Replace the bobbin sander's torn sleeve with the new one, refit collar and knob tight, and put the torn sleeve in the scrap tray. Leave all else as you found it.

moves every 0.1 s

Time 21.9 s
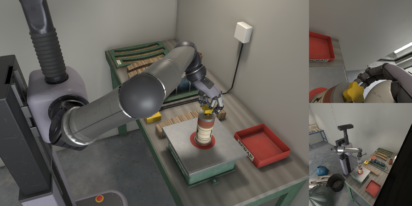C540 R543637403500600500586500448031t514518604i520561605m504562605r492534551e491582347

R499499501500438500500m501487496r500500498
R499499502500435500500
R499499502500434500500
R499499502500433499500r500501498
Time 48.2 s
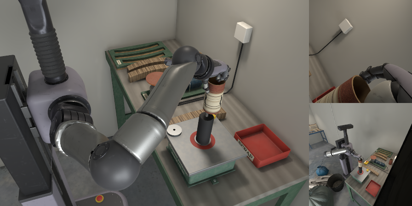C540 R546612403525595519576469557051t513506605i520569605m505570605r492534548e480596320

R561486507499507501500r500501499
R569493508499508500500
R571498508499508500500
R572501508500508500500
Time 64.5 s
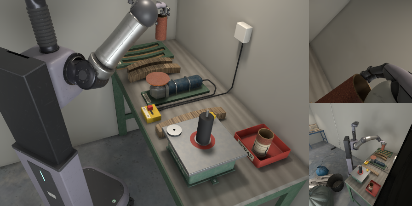C540 R506618547521596518574472562052t513507604i520571605m505572605r491536546e489575449

R445470487499502501500
R453474489499502501500e485488497
R462479491e492494501
R472485494499501501500e498499502
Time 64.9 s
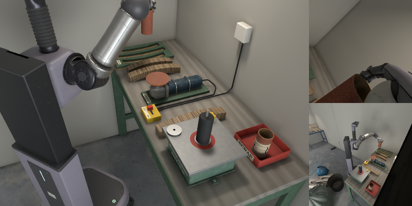C540 R490609543521596517575473560052t513507604i520571605m505572605r491536546e484571448

R481489496e501501503
R489494497
hold
hold
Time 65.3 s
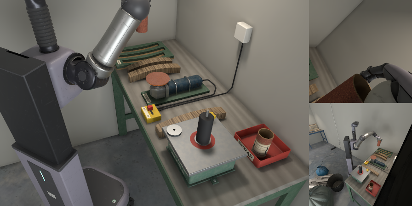C540 R485607542520597516576474560052t513507604i520571605m505572605r491536546e484571449

R498499500
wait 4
R499500501
hold
hold
B500499498
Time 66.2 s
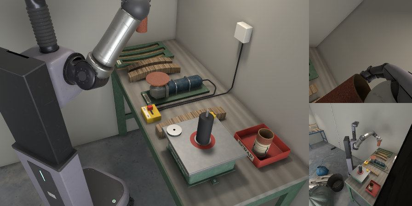C540 R485607542520597516576474560052t513507604i520571605m505572605r491536546e484571449

B499498491
B499495480
B498493468
B498490458
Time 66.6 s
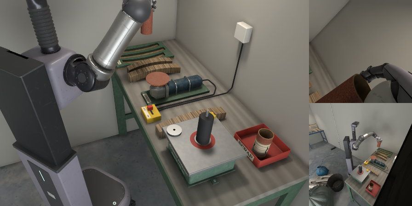C540 R493607535521597515580474555052t513507604i520571605m505572605r491536546e486571444

B497488448
B496486440
B495485432
R499499499 B495484427
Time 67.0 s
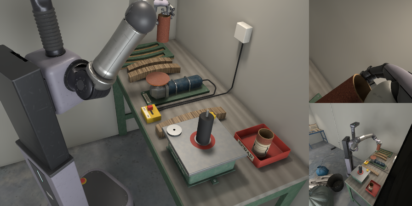C540 R513607512523597511588474540052t513507604i520571605m505572605r491536546e489571425

B495482422
B495481418
B494481416
B494481415
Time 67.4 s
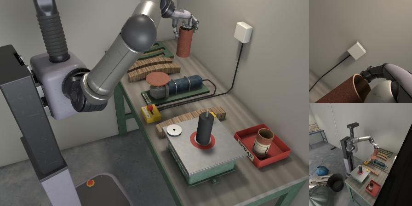C540 R532607478525597505595474518052t513507604i520571605m505572605r491536546e488571399

B494481417
B495482419
B495483424
B495484429
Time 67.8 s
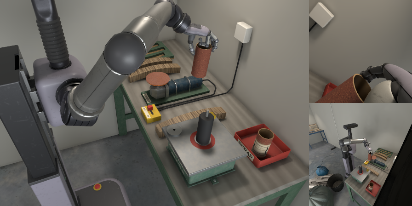C540 R542607441526597499597474496052t513507604i520571605m505572605r491536546e481571374

B496485436
B496487444
B497489453
B498492463
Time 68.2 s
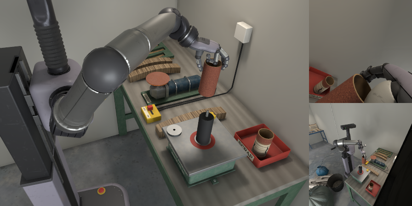C540 R544607415525597495595474481052t513507604i520571605m505572605r491536546e473571357

B499494473
B499497485
hold
hold
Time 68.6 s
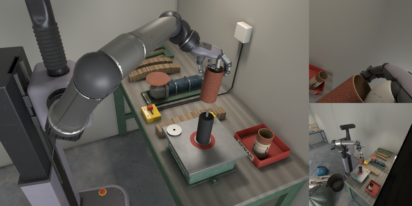C540 R544607409525597494594474478052t513507604i520571605m505572605r491536546e470571353

hold
hold
hold
hold
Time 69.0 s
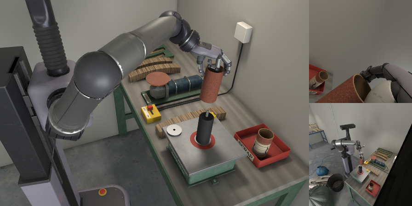C540 R544607409525597494594474478052t513507604i520571605m505572605r491536546e470571353

hold
R498504496500500498500e502506491
R496510490500500497500e503511483
R494516484500500495500e502514477
R494520483500500495500
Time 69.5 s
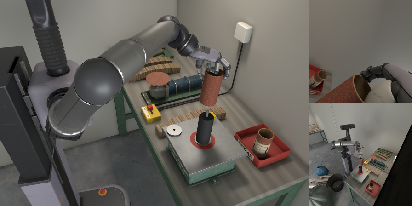C540 R543610407528596494593472477052t513507604i520571605m505572605r491536546e471573348

R495521488500500496500
R497520494
R499519499
R500519501
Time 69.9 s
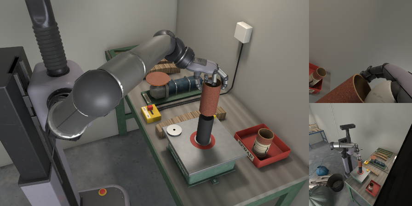C540 R542616403531595494592468477052t513507604i520571605m505572605r491536546e471576344

R500519501
R499519501
R499521501
R499525501
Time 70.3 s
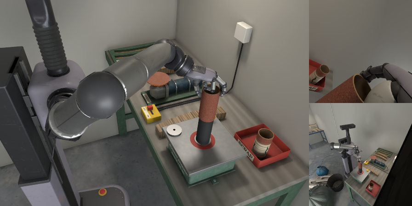C540 R542623403531595494592468477052t513507604i520571605m505572605r491536546e472577344

R499533501
R499538501
R499542501
R499543501
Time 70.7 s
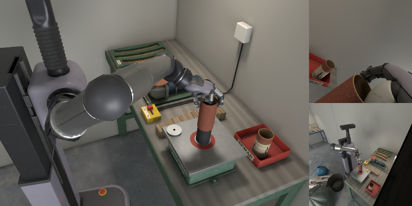C540 R542635403531595494592468477052t513507604i520571605m505572605r491536546e476579345

R499541502
R499538502
R499530501
R499521501
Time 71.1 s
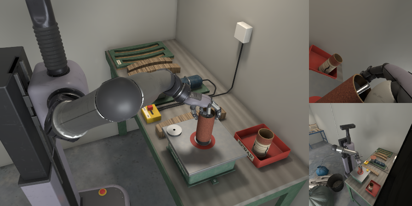C540 R542648403531595494592468477052t513507604i520571605m505572605r491536546e480582347

R499511501
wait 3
Rt500507500i499497500m500496500
Rt500499500i500499500m500499500
Rt500498500i500501500m500501500
Rt500497500i500503500m500503500
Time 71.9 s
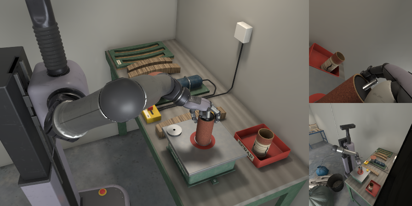C540 R542651403531595494592468477055t513505604i520573605m505573605r491536546e482583348

Rt500497500i500504500m500504500
Rt500492500i500508500m500508500r500499502
Rt500492500i500508500m500508500r501498505
Rr501498507
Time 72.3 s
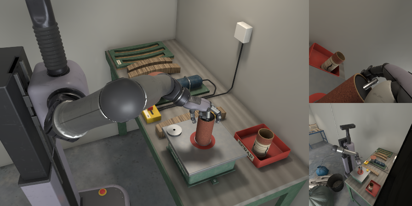C540 R542651403531595494592468477069t513498605i520580606m505580605r491535548e482583348

hold
Rr500500504
hold
R499498501r500500502
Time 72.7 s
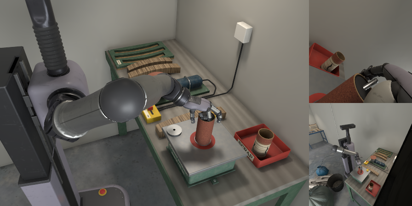C540 R542651403531595494592468477074t513496604i520583605m505583605r492534555e482583348

R499493501
R499485501
R499474501
R499464501
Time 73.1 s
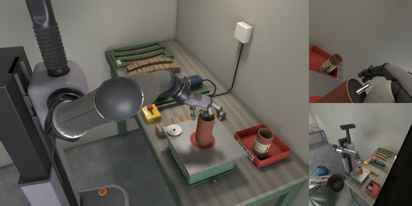C540 R542646403531595494592468477074t513496604i520583605m505583605r492534556e480582347

R496456502501503501500
R491451505502508504500
R478455510503513507500
R462465517504516509500
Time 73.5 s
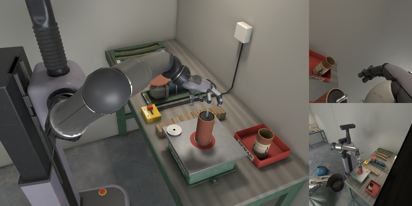C540 R538631405526596494591473468074t513496604i520583605m505583605r492534556e474577348

R451483521504518509500
R448504522504519509500
R455527519504520510500
R466547514505520511500
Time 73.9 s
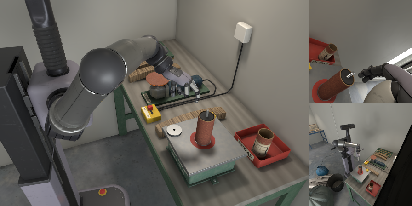C540 R522633412515599495584485448074t513496604i520583605m505583605r492534556e472571356

R479559509505519510500
R489564504504517509500
R496559502504515508500
R499551501503512507500
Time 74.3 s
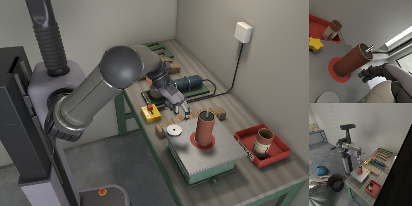C540 R518653413504600498573496432074t513496604i520583605m505583605r492534556e480574365

R500539500503509505500
R499528500501506503500
R499517500501503501500
hold
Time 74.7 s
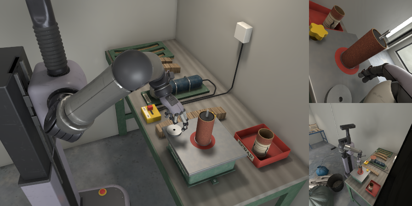C540 R518662413500600500569500427074t513496604i520583605m505583605r492534556e486578369

hold
hold
hold
R499506501t500502500i500499500m500499500
R498513502t500507501i500497501m500497500r500500499
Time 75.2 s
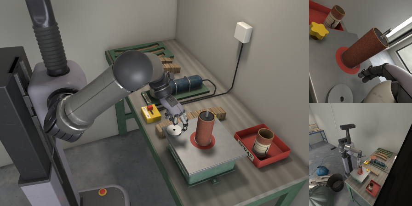C540 R518664413500600500569500427073t513497605i520582605m505582605r492534556e486579369

R498521502t500502500i500499500m500499500r499500500
R498524502t500506501i500497500m500497500r500500499
R499521501t500500499i500499500r500500501
R499516500t500502500r501500500
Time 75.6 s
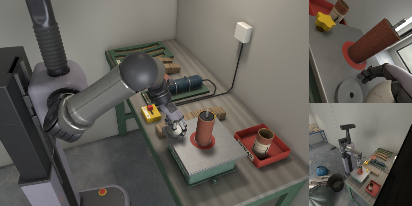C540 R518671413500600500569500427066t513501605i520580606m505579605r492534555e489582372

R499509500t500507500i500498500m500496500r500500499
Rt500498500i500499500m500501500r499500500
Rm500501500r500500501
Rr500500501
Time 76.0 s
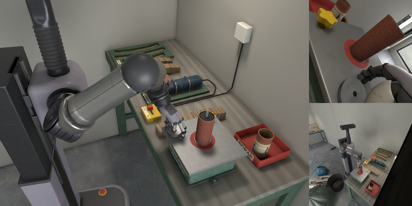C540 R517673413500600500569500427066t513501605i520579606m505579605r491534556e490583373

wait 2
Rt500504500i500497500m500495500
hold
Rm500495500
Rt500504500i500497500m500495500
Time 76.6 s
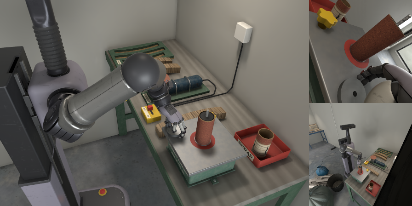C540 R517673413500600500569500427060t513503605i520576606m505574605r492534556e490583373

Rt500504500m500495500
Ri500497500m500495500
Rt500504500i500497500m500495500
Rm500495500
Rt500499500i500497500m500501500
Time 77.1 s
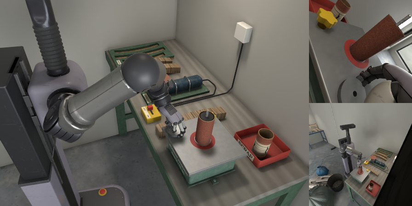C540 R517673413500600500569500427052t513506605i520572606m505569606r492534556e490583373

Ri500497500m500501500
hold
Rt500505500i500501500m500497500
Rt500512500i500498500m500494499r500500498
Rt501517498i499495499m500492498
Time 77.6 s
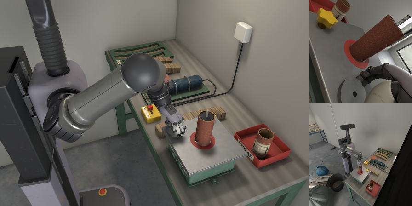C540 R517673413500600500569500427051t513507605i520572606m505569605r492534555e490583373

R499496501i499493499m500492498r500500497
R499488501t501516498i499492499m500490498
R499475501r500500498
R499460501r500500498
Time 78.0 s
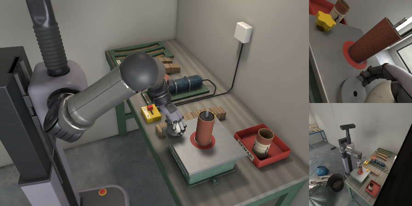C540 R517670414500600500569500427049t513508604i520571605m505568605r492534552e489581371

R500447501t500516498r500500498
R500438501
R501434500r500500498
R504433498
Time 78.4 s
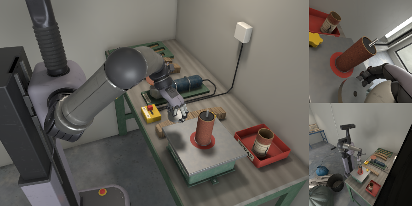C540 R518651414500600500569500427049t513508604i520570605m505568605r492534550e481575365

R512436495
R522442491r500501498
R534454487
R545470483
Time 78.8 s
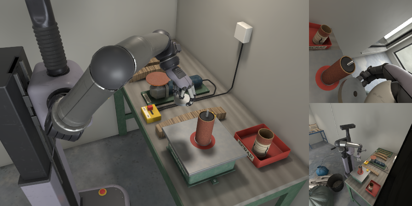C540 R524632411500600500569500427049t513508604i520570605m505568605r492535548e476572361

R549486481
R548499482r500501499
R538508485
R526515490
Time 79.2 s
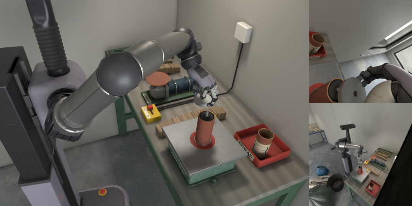C540 R539629405500600500569500427049t513508604i520570605m505568605r492536547e480575360

R513517495
R505516498
R501511500
R499506501
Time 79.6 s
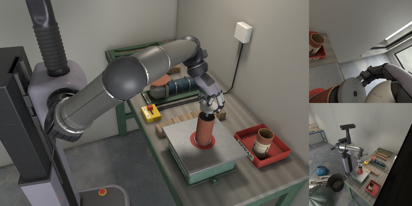C540 R543635403500600500569500427049t513508604i520570605m505568605r492536547e482578359

R499502501
hold
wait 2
R499500501
R498502501
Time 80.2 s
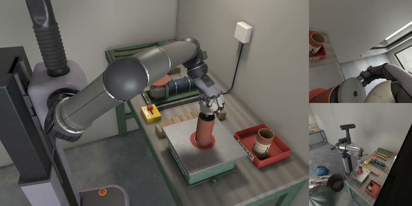C540 R543635403500600500569500427049t513508604i520570605m505568605r492536547e483578359

R498504501
R499506501
R499506501
R499506501
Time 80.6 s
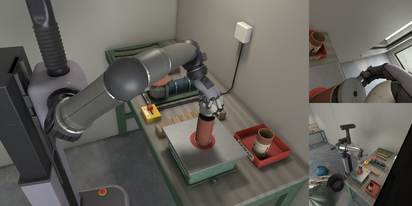C540 R543637403500600500569500427049t513508604i520570605m505568605r492536547e483578359

R499506501
R499505501
R499505501
R499505501
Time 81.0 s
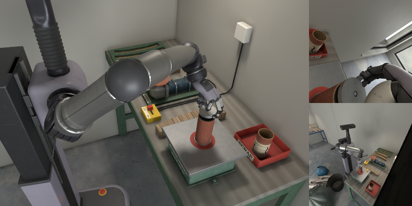C540 R543639403500600500569500427049t513508604i520570605m505568605r492536547e484579359

R499506501
R499506501
R499506501t499516498r500501500
R499506501
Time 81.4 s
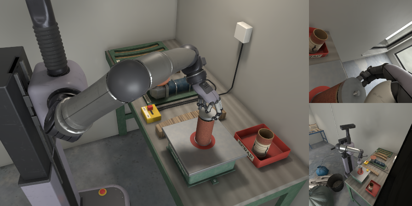C540 R543642403500600500569500427049t513508604i520570605m505568605r492536547e484579360

R499506501
R499506501
R499504501
hold
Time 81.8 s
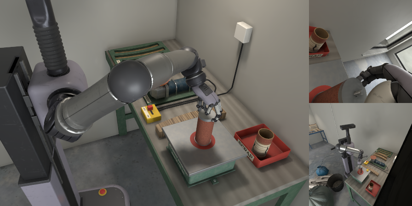C540 R543643403500600500569500427049t512508604i520570605m505568605r492537547e485580360

R499499501
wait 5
Rt501511499i500495500m500493499
Rt500503500i500499500m500498500
Rt500499500i500501500m500501500
Rt500498500i500502500m500502500
Rt500497500i500504500m500504500
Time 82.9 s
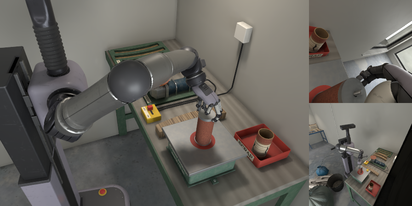C540 R543643403500600500569500427053t512506604i520572605m505570605r492537547e485580360

Rt500496500i500505500m500505500
Rt500493500i500507500m500509500r500499504
Rt500495500m500507500
Rr500499504
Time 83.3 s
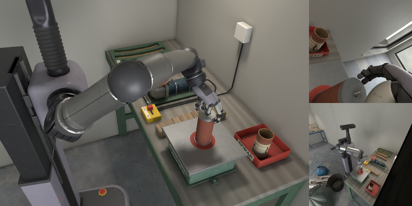C540 R543643403500600500569500427067t512500604i520579605m505578605r492536550e485580360

Rr500499504
Rr500499504
R499498500
R499496500r500499502
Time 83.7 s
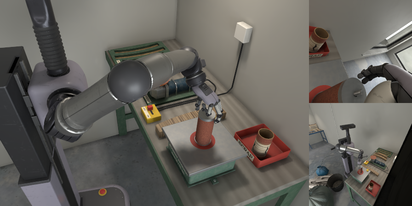C540 R543643403500600500569500427068t512499604i520579605m505579605r492535554e485580360

R499490500
R500482502
R501474504500498500500
R503469510500495500500
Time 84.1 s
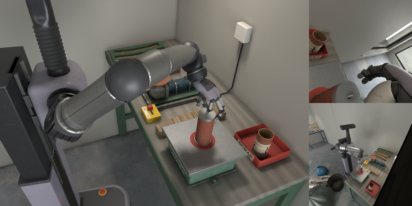C540 R543638403500600500569500428068t512499604i520579605m505579605r492534555e483579360

R508472524500490500500
R514480538500486500500
R519494550500483500500
R520508554500481500500
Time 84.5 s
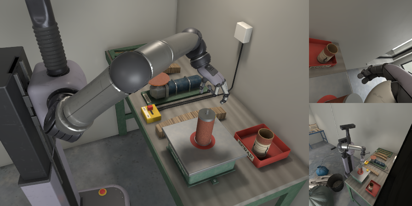C540 R548632415500600500580500439068t512499604i520579605m505579605r492534555e485578366

R518526548500479500500
R514540538500479500500
R508550524500480499500
R504551514500483499500
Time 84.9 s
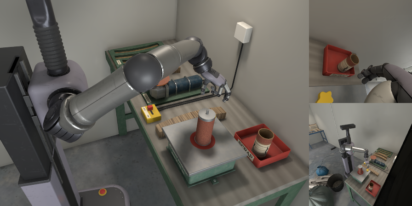C540 R553645427500600499591500459068t512499604i520579605m505579605r492534555e491584374

R501546507500486499500
R500538503501490500500
R499528501500493500500
R499518500
